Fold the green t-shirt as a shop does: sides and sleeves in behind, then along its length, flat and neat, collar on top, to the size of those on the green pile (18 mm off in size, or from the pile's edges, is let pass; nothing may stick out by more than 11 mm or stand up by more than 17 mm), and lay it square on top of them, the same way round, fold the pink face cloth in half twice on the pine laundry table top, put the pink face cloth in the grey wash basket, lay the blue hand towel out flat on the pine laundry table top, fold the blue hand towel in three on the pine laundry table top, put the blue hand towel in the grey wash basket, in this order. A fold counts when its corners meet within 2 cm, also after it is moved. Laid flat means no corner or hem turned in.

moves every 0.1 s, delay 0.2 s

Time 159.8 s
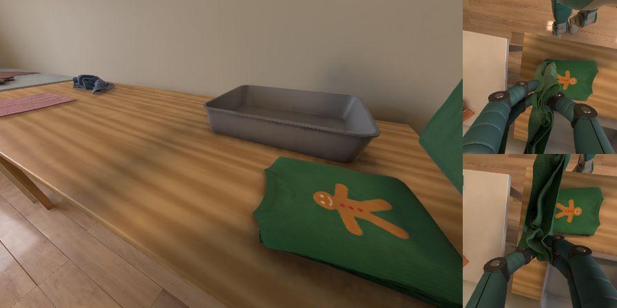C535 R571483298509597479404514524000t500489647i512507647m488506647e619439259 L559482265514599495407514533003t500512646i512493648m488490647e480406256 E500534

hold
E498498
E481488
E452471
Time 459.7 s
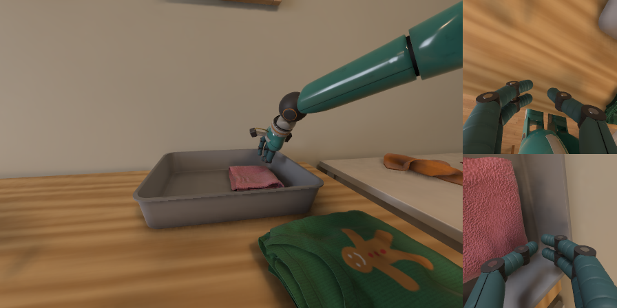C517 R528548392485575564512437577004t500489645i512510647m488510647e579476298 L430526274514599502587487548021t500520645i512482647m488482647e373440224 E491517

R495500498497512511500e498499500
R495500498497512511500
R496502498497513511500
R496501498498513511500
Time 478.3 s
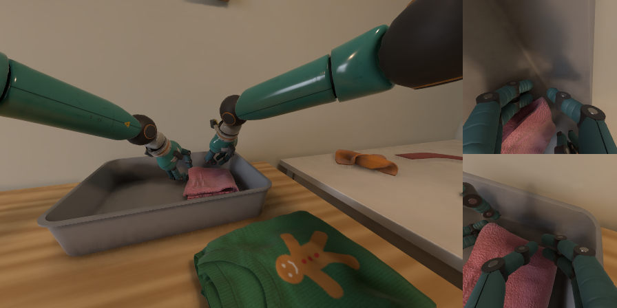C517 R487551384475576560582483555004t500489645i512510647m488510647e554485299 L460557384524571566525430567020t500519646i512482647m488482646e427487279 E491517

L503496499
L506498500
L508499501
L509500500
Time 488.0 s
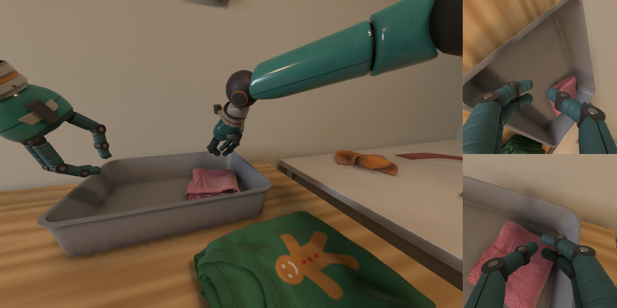C517 R492539373475576561582483555004t500489645i512510647m488509646e569476300 L431527322518585550530447579020t500519646i512482647m488482647e381440241 E491517

R501499496 L498500491498500501500
hold
R500500500
hold
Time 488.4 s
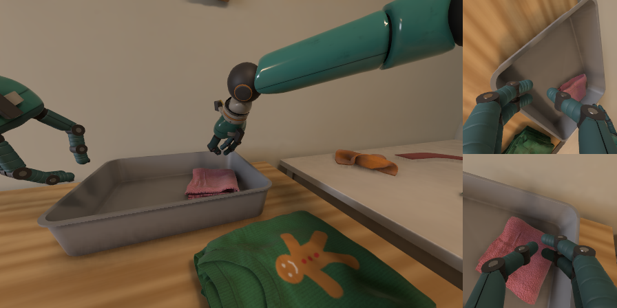C517 R492537370475576561582483555004t500489645i512510647m488509646e571475300 L429526317517587547530450581020t500519646i512482647m488482647e379440237 E491517

L501500501
R499501502 L502501505501500500500
R499502505 L503502512502500499500
R499504508 L505504520503500499500
R499506510 L506506526505500498500
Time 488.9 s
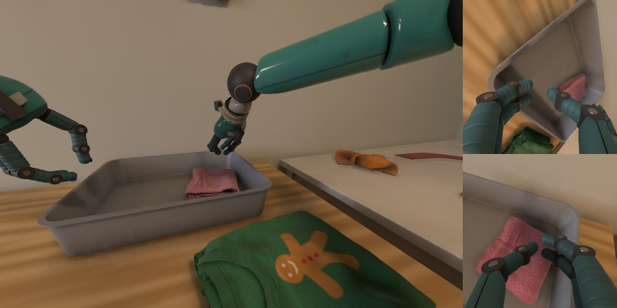C517 R492538372475576561582483555004t500489645i512510647m488509646e570475300 L430527319518586548530449580020t500519646i512482647m488482647e380440239 E491517

R498508512 L509508532506500498500e512506522
R498508513 L511509535507500498500
R498509513 L513510536507500497500
R498510512 L513512536507500497500
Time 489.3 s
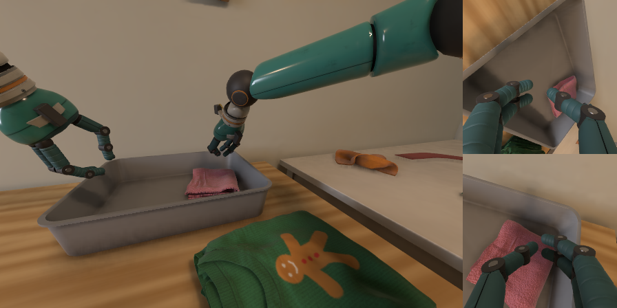C517 R491541377475576560582483555004t500489645i512510647m488509646e566478300 L435531335521580556528440575020t500519646i512482647m488482647e385443249 E491517

R498510510 L514512535507500498500
R499511510e490505499 L515513535507500498500e515522523
R500512509e490506499 L517514535506500498500e517523523
R499512509e490508499 L517514535505500498500e520523523
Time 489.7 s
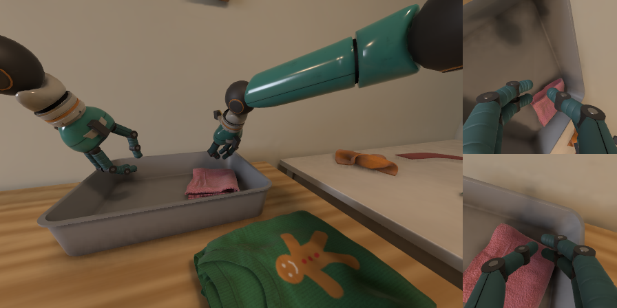C517 R491545381475576560582483555004t500489645i512510647m488509646e561481300 L440535349523574563526433570020t500519646i512482647m488482647e391452259 E491517

R500513508e490510498 L518515534e526519524
R500514507e490510497 L519516534502500500500e533516525
R500514506e491509497 L521517534e539515525
R500516503e492510497 L521520532e541519523
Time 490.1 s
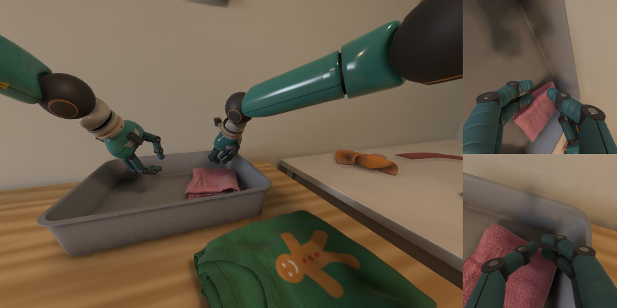C517 R490552385475576560582483555004t500489645i512510647m488509646e556485299 L450543366525571566525429566020t500519646i512482647m488482647e403460270 E491517

R500514501e495509498 L520518530
R500510501e496507498 L518515527
R500509500e497506498 L514513519
R499506500e498503498 L510509513
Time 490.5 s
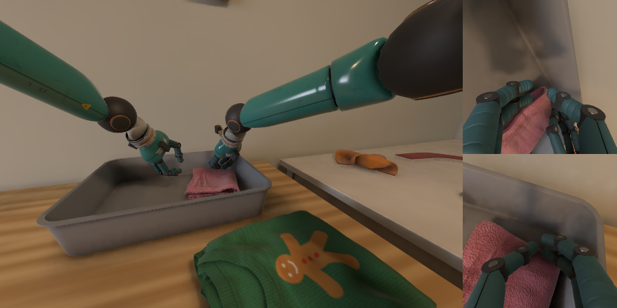C517 R490557386475576560582483555004t500489645i512510647m488509646e553489298 L457550377525571566525430566020t500519646i512482647m488482647e418471278 E491517

Re499501499 L505504507
hold
hold
Rm500501501
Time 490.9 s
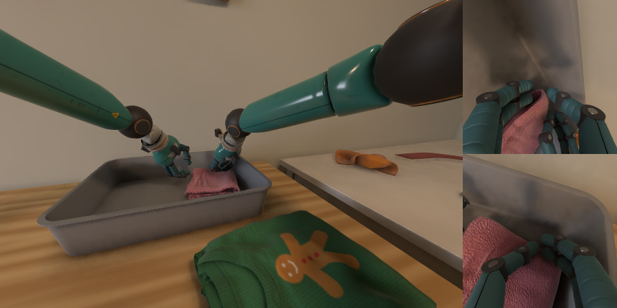C517 R490559386475576560582483555003t500489645i512510647m488509646e553490298 L460553380525571566525429566020t500519646i512482647m488482647e422477279 E491517

R500501500
hold
L501500502
L502501503
L504503504
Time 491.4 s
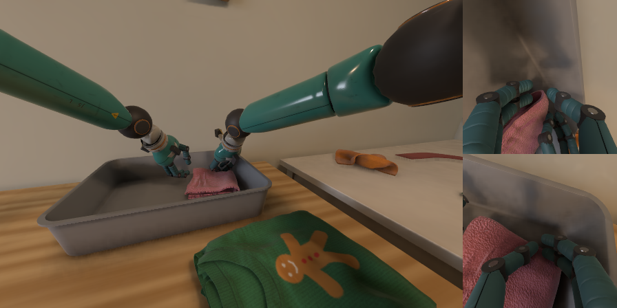C517 R490559386475576560582483555004t500489645i512510647m488510647e553490298 L460553381525571566525429566020t500519646i512482647m488482647e423477279 E491517

L506503506
L507503506
L507502504
L508501504
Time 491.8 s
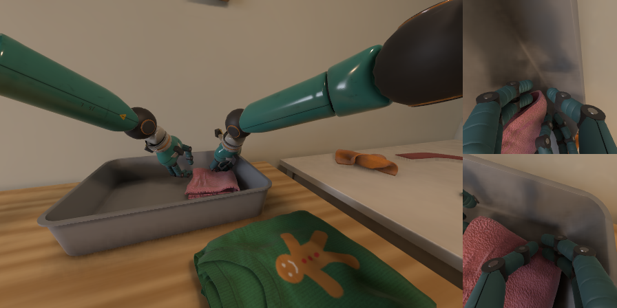C517 R490559386475576560582483555004t500489645i512510647m488510647e553490298 L462554383525571566525430566020t500519646i512482647m488482647e426481280 E491517

L508500504
Rt500499501m500500499 L508500503
L506500503
L505500502
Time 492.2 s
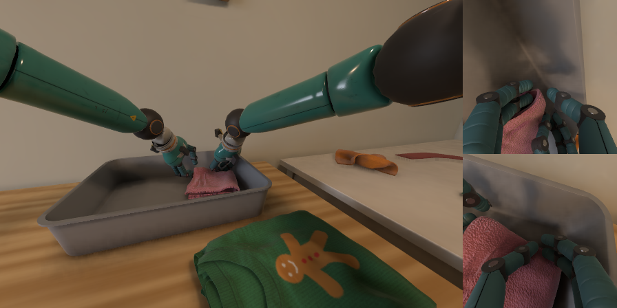C517 R490559386475576560582483555004t500489645i512510647m488510647e553490298 L466554384524571566525429566020t500519646i512482647m488482647e430483280 E491517

hold
Rm500500501
hold
hold
R499500500
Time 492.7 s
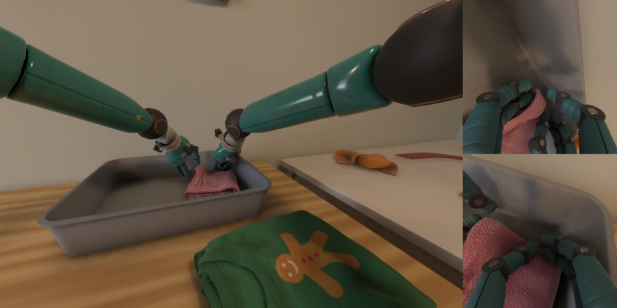C517 R490559386475576560582483555004t500489646i512510647m488510647e553490298 L467554385524571566525430566020t500519646i512482647m488482647e431484281 E491517

R498500499
R496500499t500500499
R496500499m500501500
R496500499
R496500499
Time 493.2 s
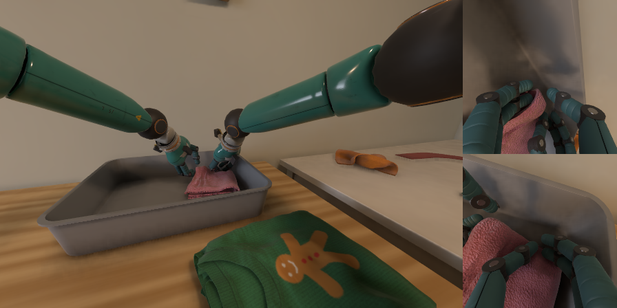C517 R489559385475576560582483555004t500489646i512510647m488510647e552490298 L467554385524571566525429566020t500519646i512482647m488482647e431484281 E491517

R496500499
R497500499
Rt500500501
R499500500m500499500
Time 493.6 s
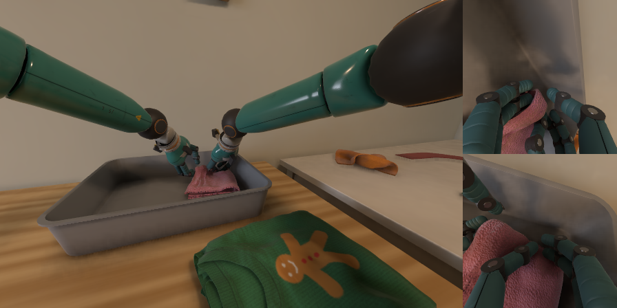C517 R488559385475576560582483555004t500489645i512510647m488511647e551490298 L467554385524571566525429566020t500519646i512482647m488482647e431484281 E491517

Rm500499499
Rm500498499
hold
R501500500 L501500500
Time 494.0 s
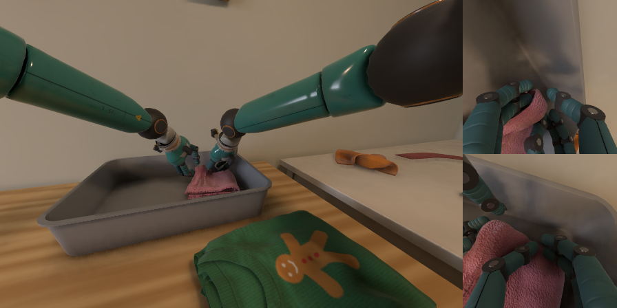C517 R487559385475576560582483555004t500489646i512510647m488510646e550490298 L467554385524571566525429566020t500519646i512482647m488482647e431484281 E491517

L502500500
R502501501 L504500501
R503501501m500500501 L505500501
R503500501 L505500500
R503500501 L505500501
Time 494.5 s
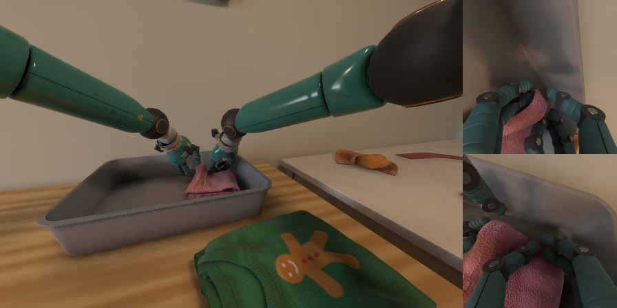C517 R488559385475576560582483555003t500489646i512510647m488509646e551490298 L468554385525571566525430566020t500519646i512482647m488482647e432484281 E491517

R503501501m500501500 L505500501
R503501501 L505500501
R503500501 L504499501
R502500501 L505500501
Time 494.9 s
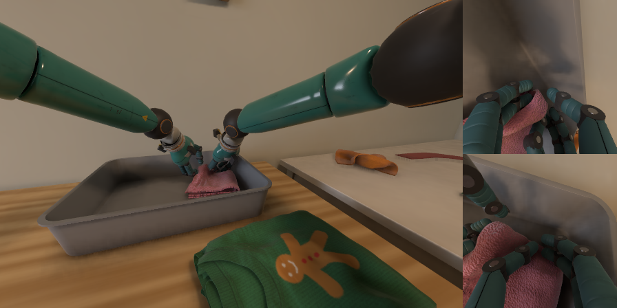C517 R489559385475576560582483555004t500489646i512510647m488510647e552490298 L471554385525571566525430566020t500519646i512482647m488482647e434484281 E491517

R502500501 L504500501
L503500500
R501500500m500501500 L501500500
hold
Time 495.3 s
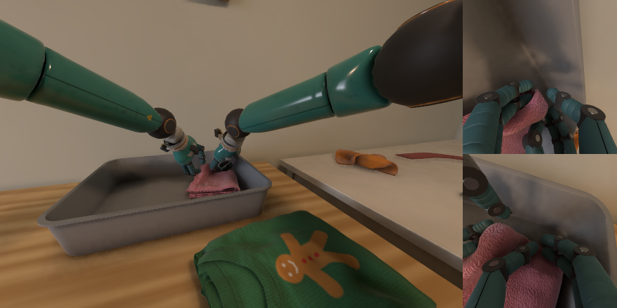C517 R490559386475576560582483555004t500489646i512510647m488510647e552490298 L472554385525571566525430566020t500519646i512482647m488482647e435485281 E491517

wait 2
L500502500
L500503500m500499500
L501504500
L501505501
